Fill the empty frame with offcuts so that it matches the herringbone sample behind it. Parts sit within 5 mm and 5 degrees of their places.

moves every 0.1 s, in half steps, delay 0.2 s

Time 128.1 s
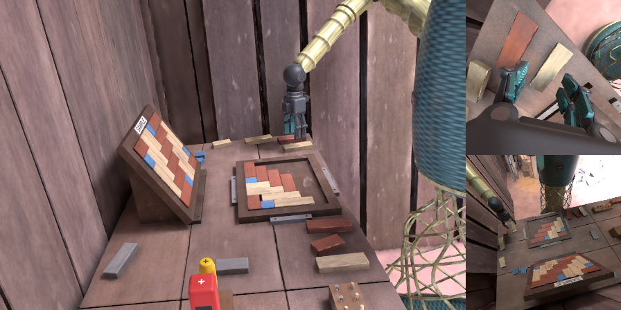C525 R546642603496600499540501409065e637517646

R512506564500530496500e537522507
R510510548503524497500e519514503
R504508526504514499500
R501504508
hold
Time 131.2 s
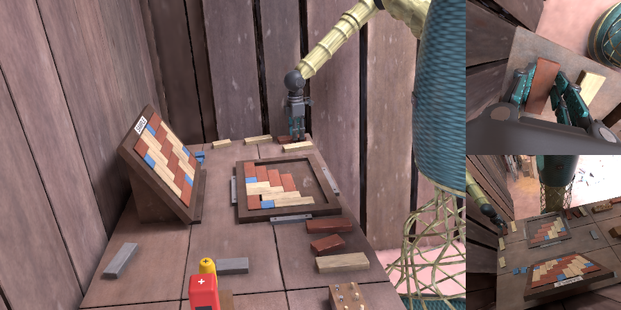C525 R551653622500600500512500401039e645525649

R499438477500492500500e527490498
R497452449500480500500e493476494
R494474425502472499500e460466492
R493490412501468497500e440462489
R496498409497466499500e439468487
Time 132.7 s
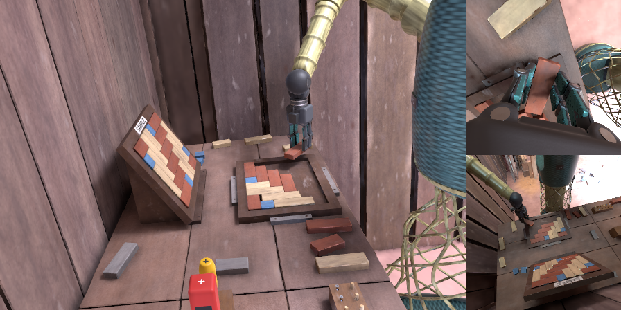C525 R546640564500600501578500438039e607506636

R493498412498464501500e418488451
R493500410498464501500e416490445
R493498410498466501500e419492442
R493498410498466501500e422494438
R493500410498466501500e423498436
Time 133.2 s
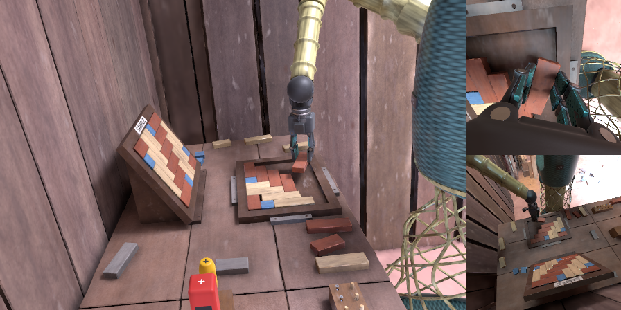C525 R544640540500600501595500468039e583502622

R492502415498466501500e429500434
R494506429497470499500e441504444
R495510448498476501500e455508457
R498510473498486501500e476508477
R500506494e493506494
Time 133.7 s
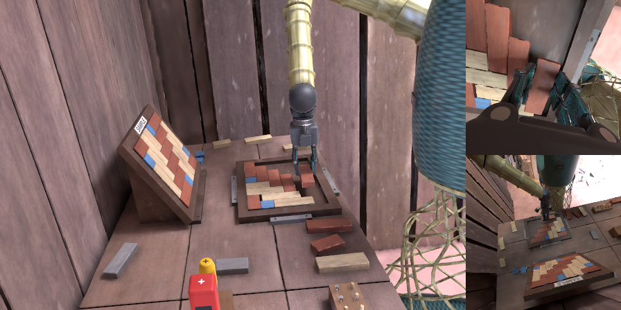C525 R543641518500600500600500497039e562501604

Re501504502
R501500502500500500500
hold
hold
hold
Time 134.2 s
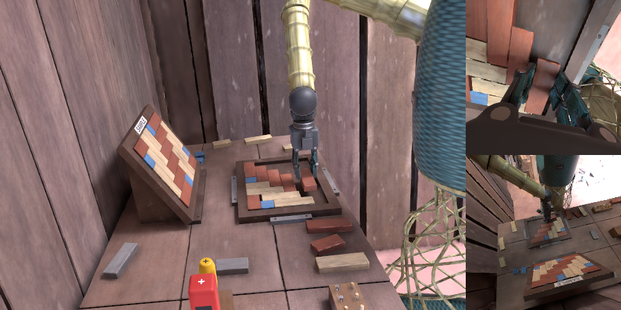C525 R542643516500600500600500502039e559502601

R499510498
R499520498
R499526496503498501500
R500528496
R500524496500500500500
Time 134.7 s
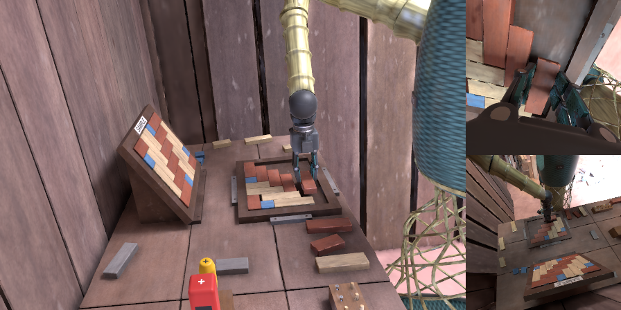C525 R542646516500600500600500502039e557504601

R500516496
R499508496e497512503
R499502498500500500510
R502500499500500500507
R502500499
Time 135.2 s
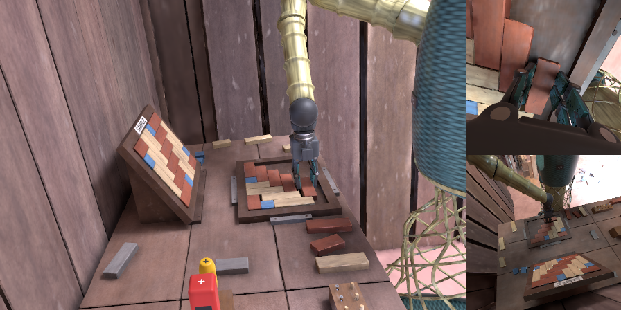C525 R542651515500600501600500502039e554508599

hold
R500498500499500503500
R502494499500500517500
R502488499500500528500
R490490497499500520500
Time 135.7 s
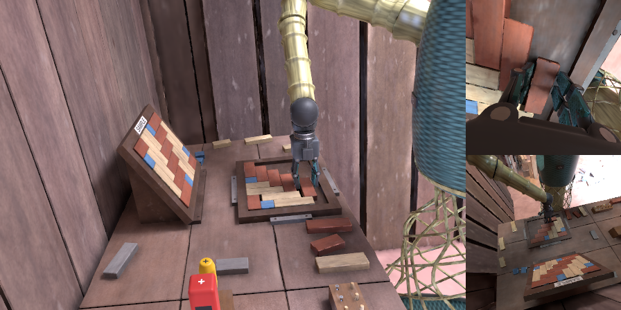C525 R542650515497600500600503502046e554508599

R476498499499500509500
R473502498
R480500497
R489500500
hold
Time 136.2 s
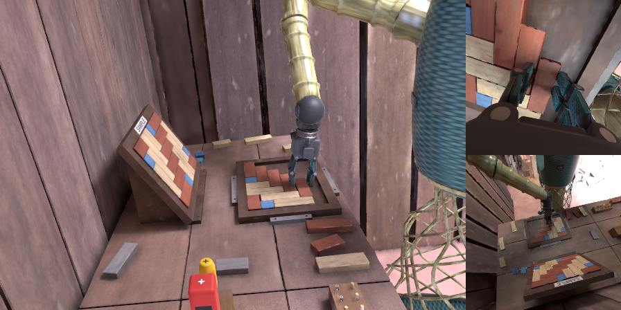C525 R538649514485599500599515503046e555509601

hold
hold
R500492500
R502484499500500500506e509492507
R504474494500502500500
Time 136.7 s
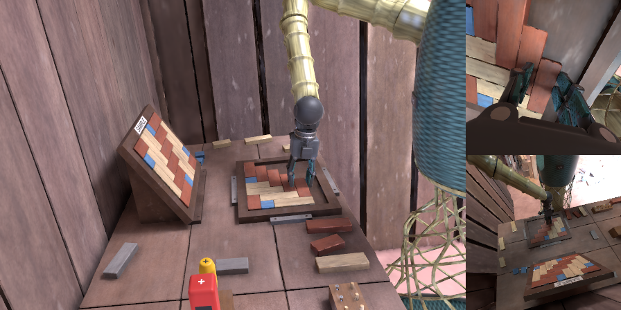C525 R538649514485599500599515503047e555508600

R505470490500506500510
R508476477497514499500
R512486465497526497506
R512494461497532497500
R512498461497536497500
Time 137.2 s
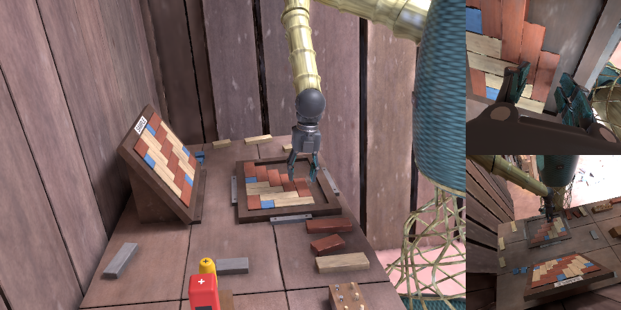C525 R539643511486599500599514494061e556505600

R512498461497536497500e479526489
R512500461495536498500
R512502459494536496500
R512500459496536495500
R512500459497534497500
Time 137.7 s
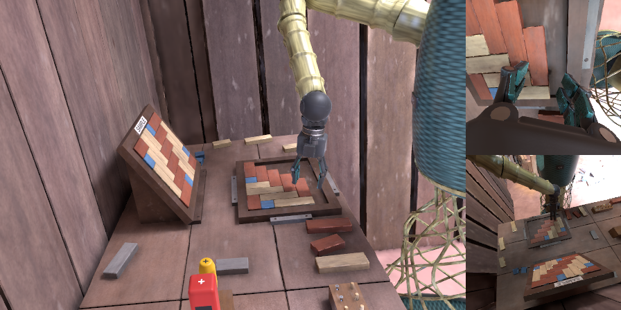C525 R543642500489599500591510461064e550511595

R514500460497534497500
R515500462497536497500e479526478
R512498459497536497500e479528478
R512500459499536496500e476526473
R512500461499536496500e477524470
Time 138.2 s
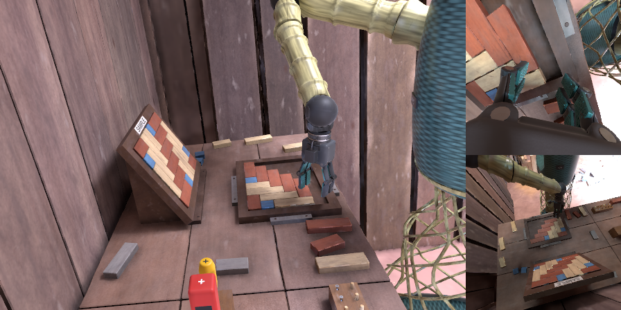C525 R546642489492600500573506432064e543516588

R512500461497536497500
R512500461497536497500
R512500461499536496500
R512500461499536496500e481526473
R512500459499534498500e480528471
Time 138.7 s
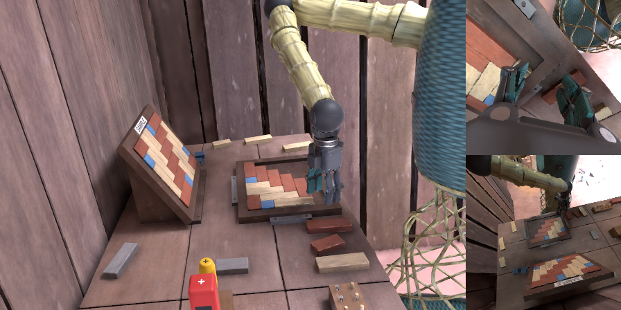C525 R549642478496600500545502411064e537523581

R512502461499534498500
R514502460499536496500
R512502461499536496500
R511506461499530498500e483528468
R511512468499524498500
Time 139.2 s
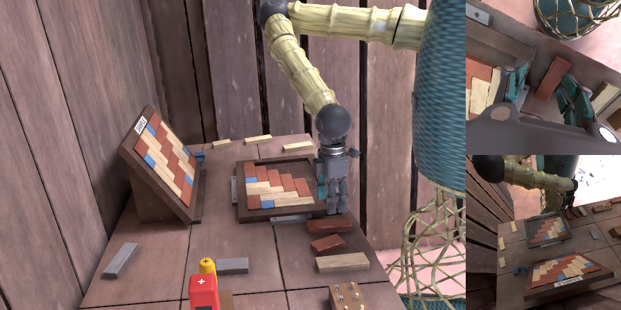C525 R553642466499600500512501401064e531529572

R506512483
R502506493500504500500
hold
R500500500
hold
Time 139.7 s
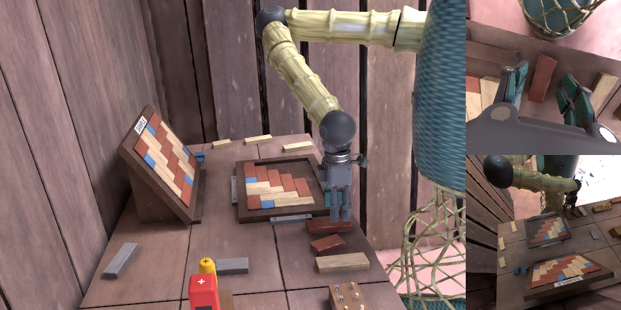C525 R555645461500600500497500400064e528534565

hold
R502520499500500500488
R502540499
R503538501
R500524500e497522499
R502512499
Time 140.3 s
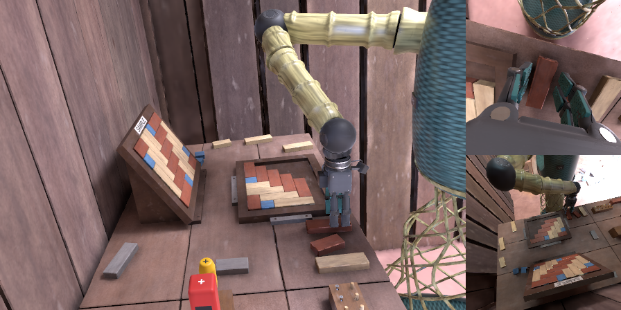C525 R555650461500600500497500400052e527537564

hold
R500500500
R500500500500500500460
R500500500500500500460
R500500500500500500460
R500500500500500500461
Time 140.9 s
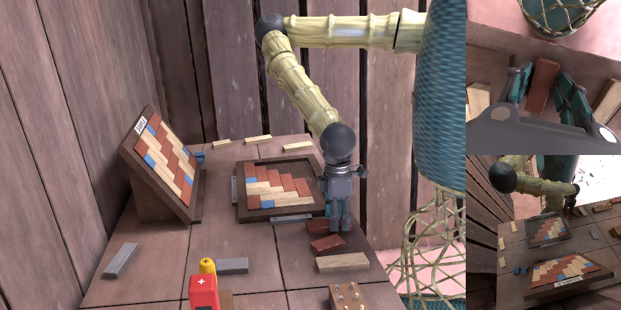C525 R555652461500600500497500400052e527540564

hold
hold
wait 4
R500488500
R500478500
R500470500
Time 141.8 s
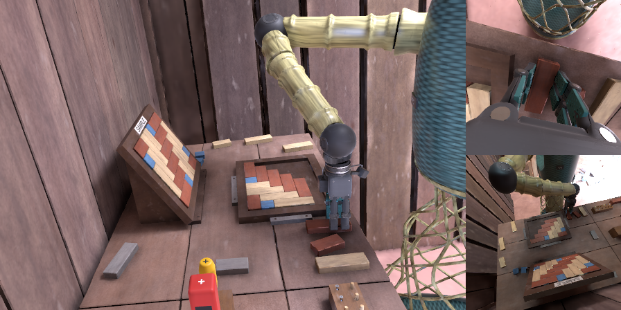C525 R555652461500600500497500400039e527540564

R501466502500496500500e506474509
R498464507500486500500e508472516
R497468514500476500500e511468522
R495474521500468500500e513470523
R496482527500464500500
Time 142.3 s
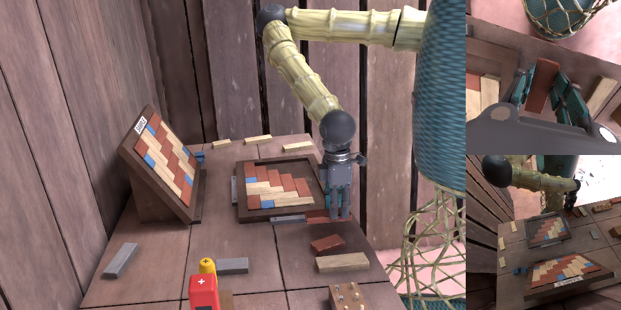C525 R555644462500600500504500400039e529533566

R495490532499464498500
R494496535499464498500
R494498535500464500500e518486534
R494500535501464502500
R495500536500464500500
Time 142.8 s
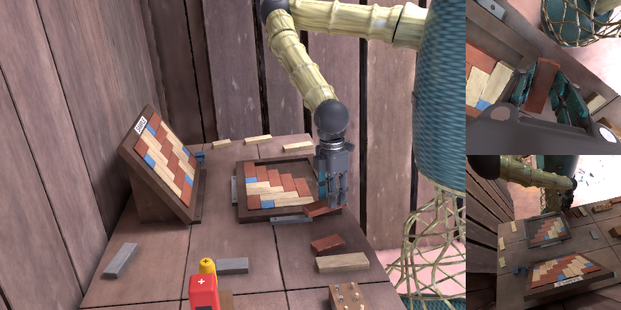C525 R553640471500600500538499407039e533526574

R495498536500464500500
R494498535502464499500e518486529
R494500535502464499500
R494500535500464500500
R494500535500464500500
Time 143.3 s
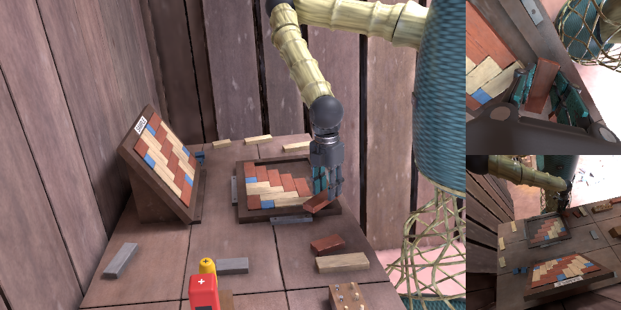C525 R552640481501600500567500426039e538522583

R495498536500464500500
R495498536500464500500e523488532
R494500535500464500500
R494500535500464500500
R494500535500464500500
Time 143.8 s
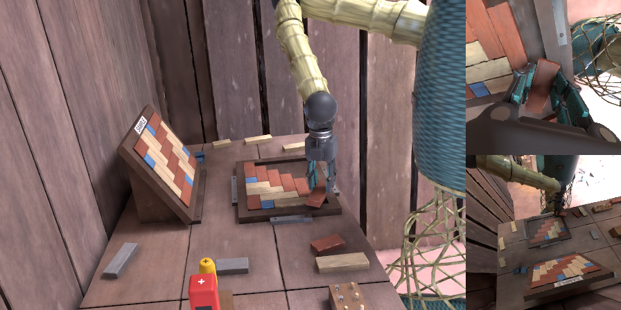C525 R550640491500600500589500454039e545517591

R496498534500464500500e524488529
R497500536500464500500
R494502535500466500500
R494504533500470500500
R495506530500476500500
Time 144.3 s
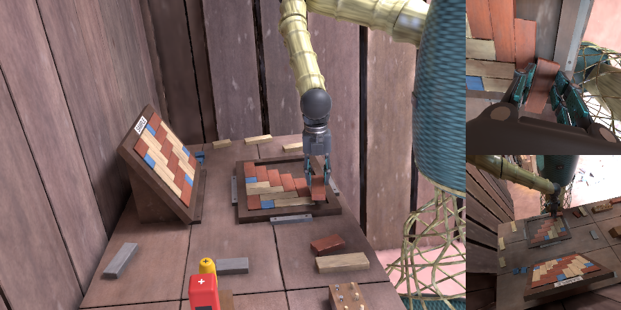C525 R549640501500600500599500487039e551513598

R497508519500488500500
R498506505501496502500
hold
hold
hold
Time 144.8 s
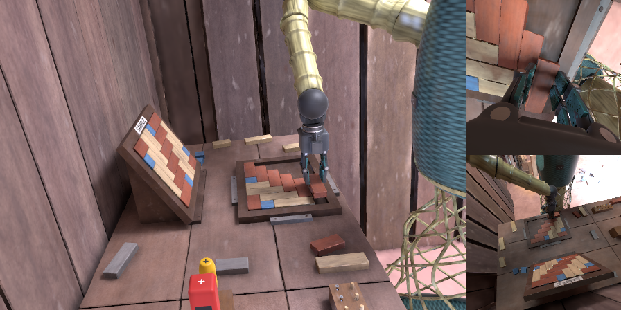C525 R548642506500600500600500502039e555512602

hold
hold
hold
R503504501
R505510502498500501500e503514507
R503512501e501516508
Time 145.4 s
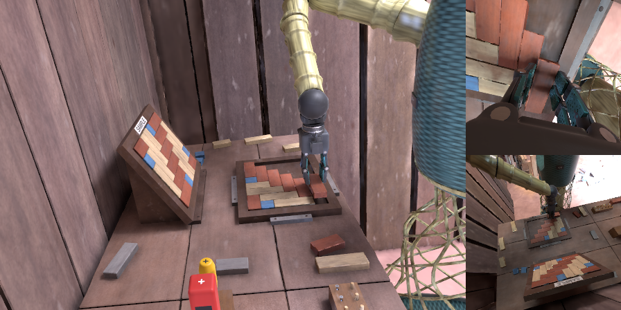C525 R548642506500600500600500502039e554512601

R501508502e499510503
R500504500e499504503
hold
hold
hold
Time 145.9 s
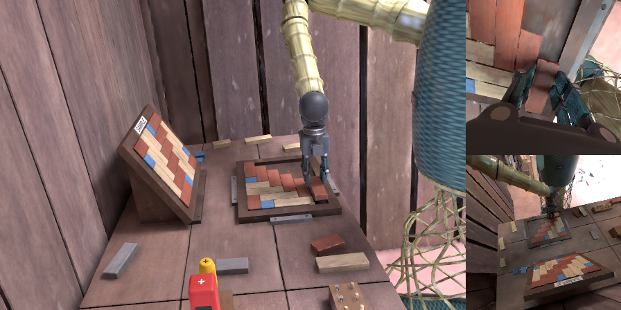C525 R548645506499600499600501502039e554515603

R499500498
R500504496
R500512496
R500520494
R500518496
R501510497
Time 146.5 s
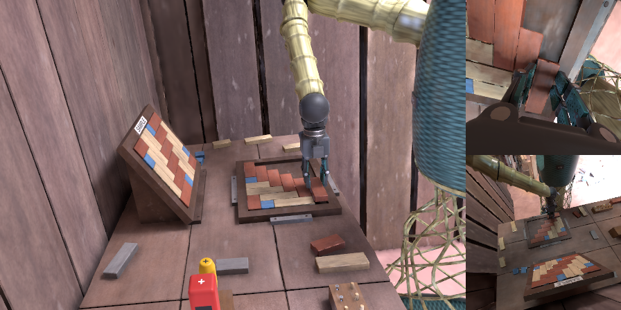C525 R548646506499600500600501502039e553516602

R501504497
hold
R499500498
hold
hold
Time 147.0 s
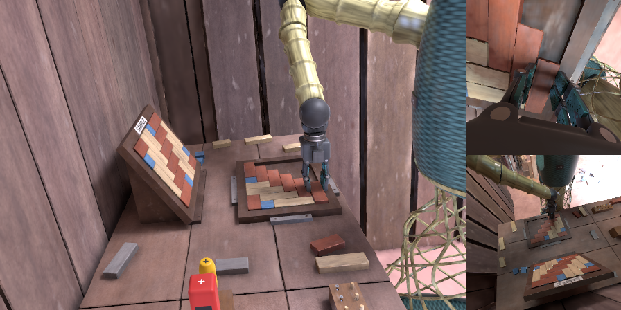C525 R548649505499600500600501502039e552518601

R500500500500500500510
R500500500500500500507
hold
hold
R500496500500500500506
R496480501
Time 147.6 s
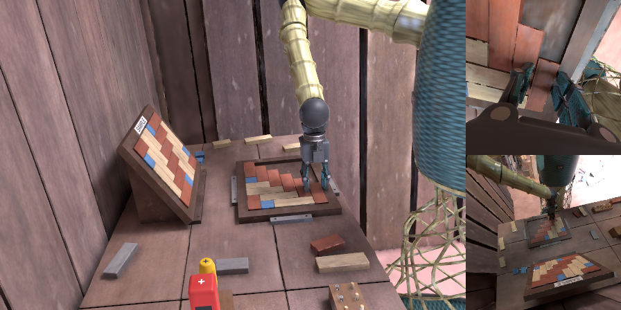C525 R548649505499600500600501502046e552518601

R487464510500500500512e523472515
R463468532e536472531
R440482554500502500518e543480539
R425492566500504500500e541488540
R423498567500504500500e538496537
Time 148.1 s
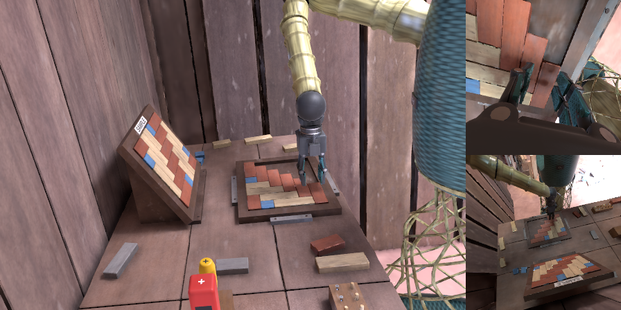C525 R544643508499600500600501502048e556513604

R422500565500504500500e531500531
R423502567502504499500e525506527
R423500567503504501500e522504524
R424500569501504502500e518510519
R424500569501504502500e516510518
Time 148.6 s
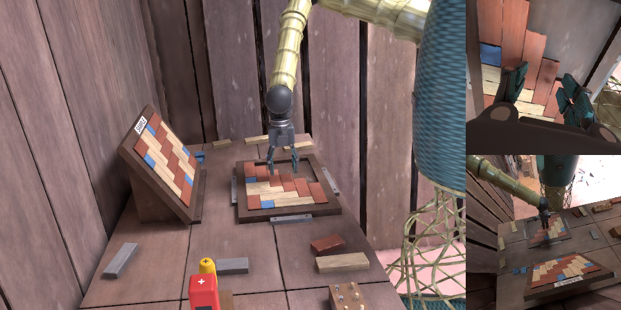C525 R523642527500600499600500498064e566512614

R423500567500504500500e509512512
R422502565502504499500e503514507
R421500566503504501500e500516504
R422500565501504502500e500516504
R423500567501504502500e496514501
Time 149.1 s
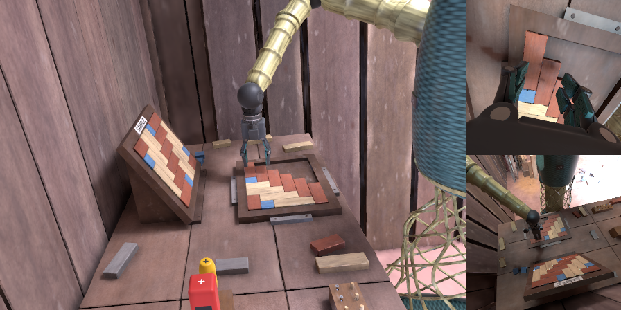C525 R502642546501600499600499494064e570516618

R423500567501504502500e491520499
R422500565501504502500e488522496
R422500563503504501500e481522490
R419500562503504501500e478524487
R416498559501504502500e472528483
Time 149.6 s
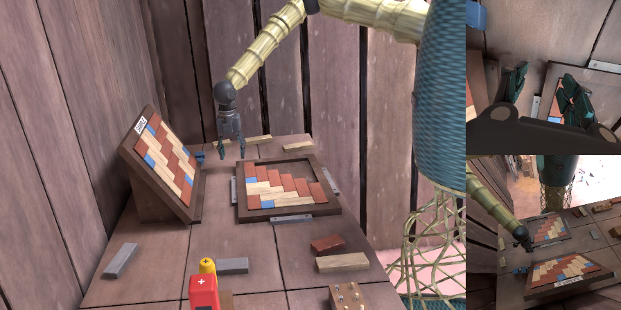C525 R481642565500600499600500490064e568521618

R414500553501504502500e465532477
R411502546501504502500
R411502535503504501500
R428506524503504501500
R449510513
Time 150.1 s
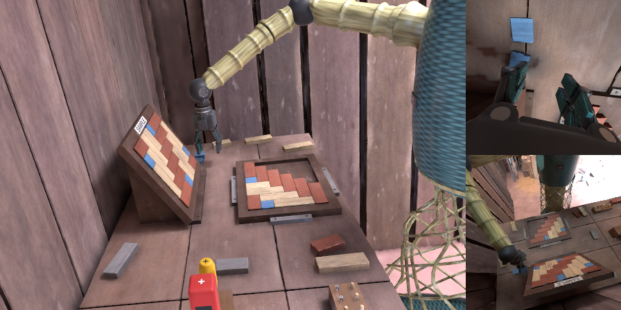C525 R458642581501600499599499487064e560529613

R475508508
R492506501
R499502498e501508504
Re503502503
hold
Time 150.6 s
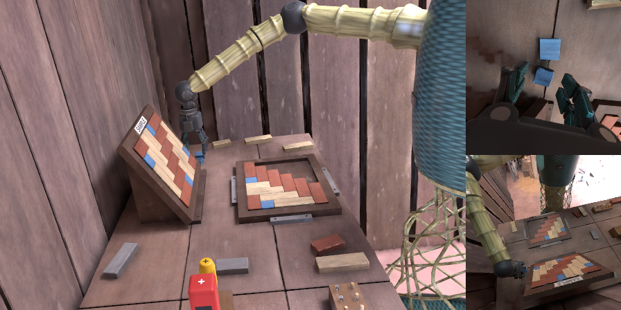C525 R446645586501600500599499485064e552535606

hold
hold
R503520497500504500488
R505540496500506500500
R503540497
